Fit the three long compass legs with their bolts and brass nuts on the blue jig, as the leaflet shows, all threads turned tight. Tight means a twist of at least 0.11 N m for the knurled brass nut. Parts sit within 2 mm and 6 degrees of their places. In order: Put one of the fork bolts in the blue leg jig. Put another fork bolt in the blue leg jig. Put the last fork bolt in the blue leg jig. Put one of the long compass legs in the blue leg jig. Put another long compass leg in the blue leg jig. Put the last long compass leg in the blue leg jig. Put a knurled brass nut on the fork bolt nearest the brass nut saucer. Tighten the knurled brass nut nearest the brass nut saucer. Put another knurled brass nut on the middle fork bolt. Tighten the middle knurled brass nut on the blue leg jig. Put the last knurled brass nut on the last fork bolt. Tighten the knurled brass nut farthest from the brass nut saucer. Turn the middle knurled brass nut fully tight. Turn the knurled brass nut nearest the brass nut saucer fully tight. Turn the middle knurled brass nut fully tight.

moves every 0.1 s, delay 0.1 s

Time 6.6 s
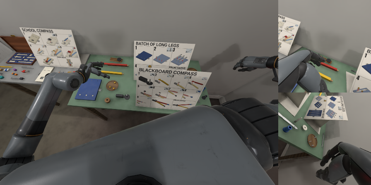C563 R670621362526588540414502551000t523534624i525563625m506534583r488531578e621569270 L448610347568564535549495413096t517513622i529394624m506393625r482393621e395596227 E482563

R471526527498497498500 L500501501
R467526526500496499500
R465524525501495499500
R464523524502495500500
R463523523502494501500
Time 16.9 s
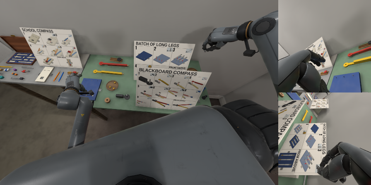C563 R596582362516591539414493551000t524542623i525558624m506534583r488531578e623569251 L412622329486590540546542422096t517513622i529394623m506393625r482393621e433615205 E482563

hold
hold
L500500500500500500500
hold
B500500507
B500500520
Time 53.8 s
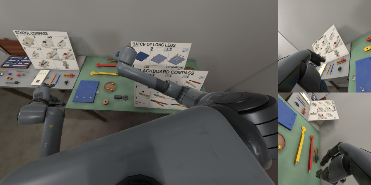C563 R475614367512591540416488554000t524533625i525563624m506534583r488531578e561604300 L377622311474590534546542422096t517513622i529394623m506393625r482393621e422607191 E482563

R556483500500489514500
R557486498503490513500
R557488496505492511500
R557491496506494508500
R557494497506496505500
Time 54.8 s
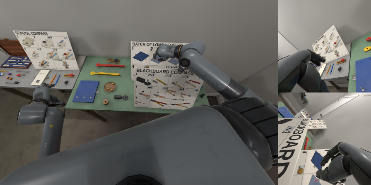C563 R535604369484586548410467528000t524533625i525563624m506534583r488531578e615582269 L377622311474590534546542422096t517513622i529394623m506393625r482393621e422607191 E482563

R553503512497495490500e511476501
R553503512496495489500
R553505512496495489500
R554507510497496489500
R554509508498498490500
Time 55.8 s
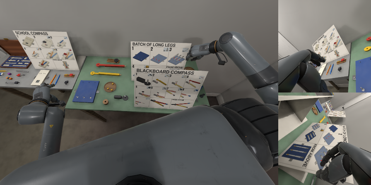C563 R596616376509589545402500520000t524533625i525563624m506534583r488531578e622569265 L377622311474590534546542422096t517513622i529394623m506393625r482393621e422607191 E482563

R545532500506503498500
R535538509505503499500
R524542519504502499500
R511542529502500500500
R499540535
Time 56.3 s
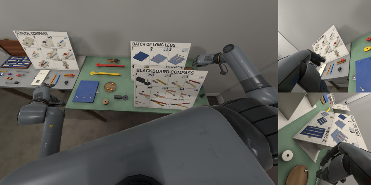C563 R613637383511585551403499522000t524533625i525563624m506534583r488531578e616580271 L376622311474590534546542422096t517513622i529394623m506393625r482393621e422607191 E482563

R492537534500499500500
R490533528499498499500
R492526518
R495519510
R498511503500500500500
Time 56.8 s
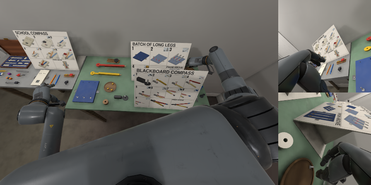C563 R609653395510586550402500520000t524533625i525563624m506534583r488531578e605586288 L377622311474591533546542422096t517513622i529394623m506393625r482393621e423607190 E482563

hold
hold
hold
R499502501
R498504502
R498507502
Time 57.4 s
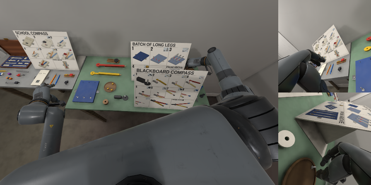C563 R609654396510586551402500520000t524533625i525563624m506534583r488531578e604586289 L377622311474590534546542422096t517513622i529394623m506393625r482393621e422607191 E482563

R499508501
R500508500
R500506500
R500505500
R500504500
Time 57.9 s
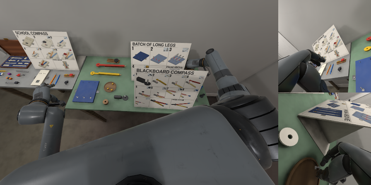C563 R608659396510586551402500520000t524533625i525563624m506534583r488531578e601587292 L377622311474590534546542422096t517513622i529394623m506393625r482393621e422607191 E482563

hold
R500501499
hold
hold
hold
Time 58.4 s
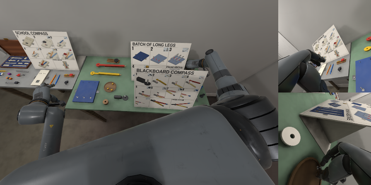C563 R609660396510586551402500520000t524533625i525563624m506534583r488531578e601587292 L377622311474590534546542422096t517513622i529394623m506393625r482393621e422607191 E482563

hold
R500500499
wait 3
Rt500505499i500498500
hold
Rt500505499i500497500
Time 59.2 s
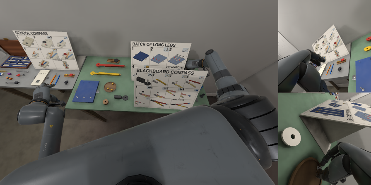C563 R609660396510586551402500520000t524535624i525562624m506534583r488531578e601587291 L377622311474590534546542422096t517513622i529394623m506393625r482393621e422607191 E482563

Rt500505499i500497499
Ri500497499
Ri500497499
Rt501502499i500497499
Rt501503499
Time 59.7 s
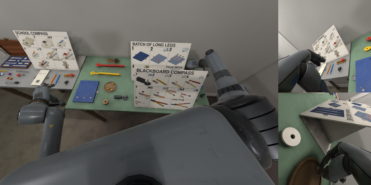C563 R609660396510586551402500520000t524540623i525558624m506534583r488531578e601587291 L377622311474590534546542422096t517513622i529394623m506393625r482393621e422607191 E482563

hold
Rt501504499
hold
hold
R500499500
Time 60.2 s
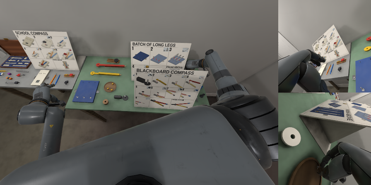C563 R609660396510586551402500520000t525541623i525558623m506534583r488531578e601587291 L377622311474590534546542422096t517513622i529394623m506393625r482393621e422607191 E482563

R500497500
R500494500
R499491499
R499491499
R500492500
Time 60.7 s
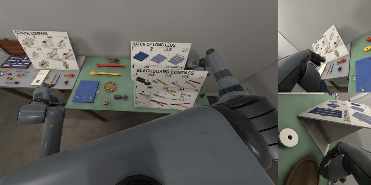C563 R608657396510586551402500520000t525541623i525558624m506534583r488531578e603587290 L377622311474590534546542422096t517513622i529394623m506393625r482393621e422607191 E482563

hold
R500498500
hold
hold
R502489501
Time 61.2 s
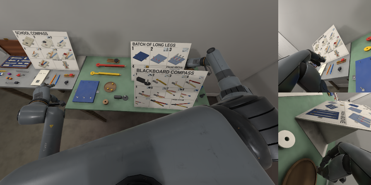C563 R608655396510586551402500520000t525541623i525558624m506534583r488531578e604586289 L377622311474590534546542422096t517513622i529394623m506393625r482393621e422607191 E482563

R504478502
R508466504499501499500e512485497
R512458506499501498500e514480500
R515452509499501498500
R516450512499501498500
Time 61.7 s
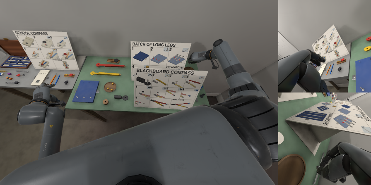C563 R614636399513586550402502521000t525541623i525558624m506534583r488531578e609578289 L377622311474590534546542422096t517513622i529394623m506393625r482393621e422607191 E482563

R513449515499501498500
R508449516498501499500
R499448516498500499500
R490448515499499499500
R481451512499498501500
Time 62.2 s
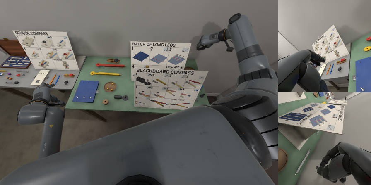C563 R615609407515587547402505521000t525541623i525558624m506534583r488531578e610567297 L377622311474590534546542422096t517513622i529394623m506393625r482393621e422607191 E482563

R474454509499498502500
R467459504499498502500e502486503
R460464499499498503500
R456470494498498504500
R453476490498499504500
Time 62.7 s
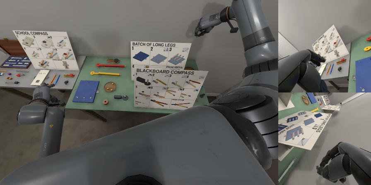C563 R599589408510588546402502518000t525541623i525558624m506534583r488531578e610561299 L377622311474590533546542422096t517513622i529394623m506393625r482393621e422607191 E482563

R451483487498499505500
R450490486498500505500
R449499486498501505500
R451505484498502505500e503506492
R458503479
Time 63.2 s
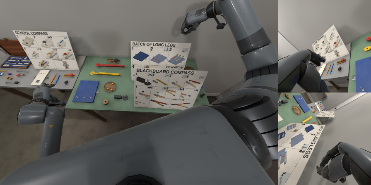C563 R569584400503591542402494519000t525541623i525558624m506534583r488531578e612563295 L377622311474590533546542422096t517513622i529394623m506393625r482393621e422607191 E482563

R467498474
R477496477
R485496483
R493498492500499500500
hold
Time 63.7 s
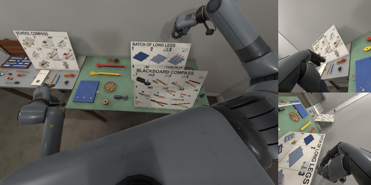C563 R558582390502591542402493520000t525541623i525558624m506534583r488531578e615564291 L377622311474590534546542422096t517513622i529394623m506393625r482393621e423607191 E482563

hold
hold
hold
B500500508
B500500521
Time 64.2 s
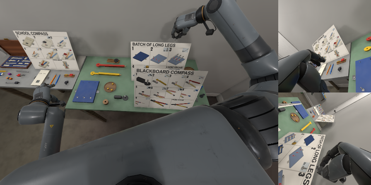C563 R558582390502591542402493519000t525541623i525558624m506534583r488531578e615564290 L376622311474590534546542422096t517513622i529394623m506393625r482393621e422607191 E482563

R498500500 L499500499 B500500538
B500500552
R497499500 L498501499 B499500562
B499500569
B500500572
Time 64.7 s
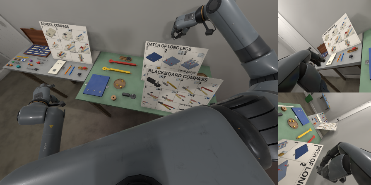C563 R557582390502591542402493519000t525541623i525558624m506534583r488531578e615564290 L376622310474591533546542422096t517513622i529394623m506393625r482393621e423607190 E482563

R500500500 L500499499 B500500573
B499500571
B499500566
B500500557
R501499499 B500500544
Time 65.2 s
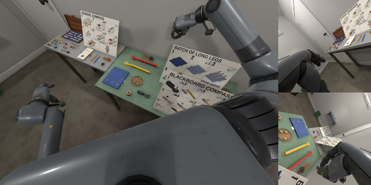C563 R557582390502591542402493519000t525541623i525558624m506534583r488531578e615564291 L376622310474591534546542422096t517513622i529394623m506393625r482393621e423607190 E482563

L501500501 B500500530
R502500500 B500500515
R503500499 L502499501
hold
hold
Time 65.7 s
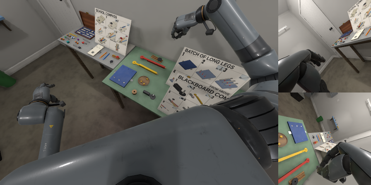C563 R558582390502591542402493519000t525541623i525558624m506534583r488531578e615564290 L376622311474590534546542422096t517513622i529394623m506393625r482393621e423607190 E482563

hold
hold
R496493497500501501500
R491489493500503502500
R483499485499506503500
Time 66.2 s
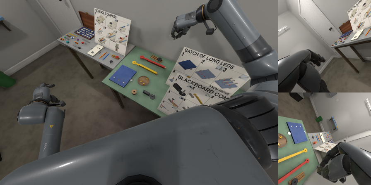C563 R556580389501591542403492521000t525541623i525558624m506534583r488531578e615564290 L376622311474590533546542422096t517513622i529394623m506393625r482393621e423607190 E482563

R474514478498509505500
R469523473498511507500
R467526471498512509500
R466525470498512510500
R465523471498512511500
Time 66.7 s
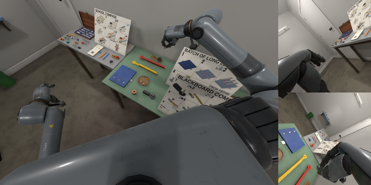C563 R542590376498592539409482538000t525541623i525558624m506534583r488531578e617569282 L376622311474591533546542422096t517513622i529394623m506393625r482393621e423607191 E482563

R464524473498513511500
R463526476498514511500e482541484
R463530481498514511500e472547486
R463532487497514510500e465549487
R462533491497515508500
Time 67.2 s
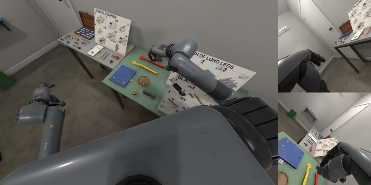C563 R519606363488593536429467562000t525541623i525558624m506534583r488531578e605594272 L376622311474590533546542422096t517513622i529394623m506393625r482393621e423607191 E482563

R462534494496516506500
R460533496495517503500
R459532497494518501500
R457531497494518498500
R457531497494518495500
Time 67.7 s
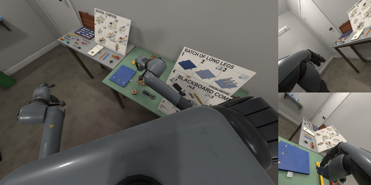C563 R497624360494596529455472584000t525541623i525558624m506534583r488531578e577613271 L376622311474590533546542422096t517513622i529394623m506393625r482393621e423607191 E482563

R457531498494516491500
R458532499494513488500e448503521
R459534500494509485500e459494534
R462536500495507484500e467486543
R470535501497505486500e473483540
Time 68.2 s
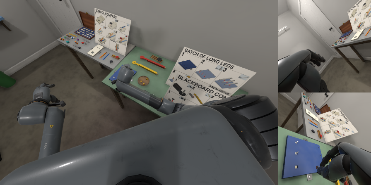C563 R476642358522596517470490595000t525541623i525558624m506534583r488531578e551612285 L377622311474590534546542422096t517513622i529394623m506393625r482393621e423607191 E482563

R479533502497503490500e478484531
R488526501498502494500e487488521
R495518500499501497500e494494510
R499510500
hold
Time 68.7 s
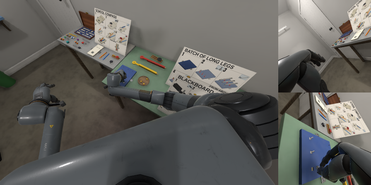C563 R470654359534593514473495596000t525541623i525558624m506534583r488531578e544607294 L377622311474590534546542422096t517513622i529394623m506393625r482393621e423607190 E482563

hold
hold
R501502500499499499500
R501504500
R500506500
R500507500500500499500
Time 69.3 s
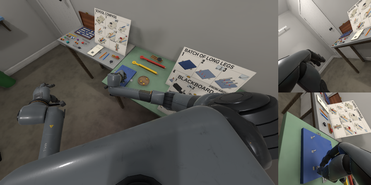C563 R470655359534593513472496596000t525541623i525558624m506534583r488531578e544607294 L377622311474590534546542422096t517513622i529394623m506393625r482393621e423607190 E482563

R500506500
R500504500
hold
hold
R501500500
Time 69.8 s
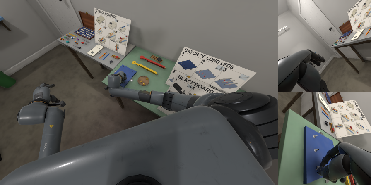C563 R470658359535593513472497596000t525541623i525558624m506534583r488531578e544607294 L377622311474590534546542422096t517513622i529394623m506393625r482393621e423607190 E482563

hold
R501500500
R501500500
R500501500501500496500
R498501500502500493500
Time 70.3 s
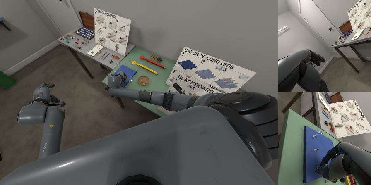C563 R470658359535593513472497596000t525541623i525558624m506534583r488531578e543607294 L376622311474590534546542422096t517513622i529394623m506393625r482393621e423607191 E482563

R496501499502500491500
R496502499502500491500
R497501499501500493500
R499501499501500495500
R500500500
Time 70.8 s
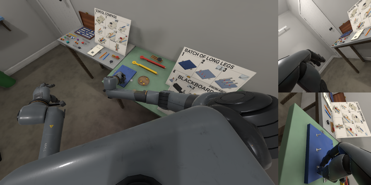C563 R469659359548586516472498596000t525542623i525558624m506534583r488531578e537605295 L377622311474590534546542422096t517513622i529394623m506393625r482393621e423607191 E482563

hold
hold
Rt500497501i500501500
Rt500497500
Ri500501500
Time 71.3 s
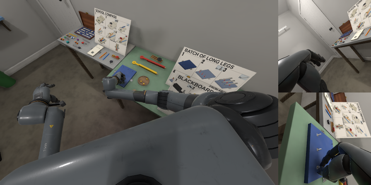C563 R469658359549585517472497596000t525540623i525559624m506534583r488531578e536605295 L377622311474590534546542422096t517513622i529394623m506393625r482393621e423607191 E482563

Rt500498500i500501500
Rt499496501i500501500
Rt499495501i500502500
Ri500503501
hold
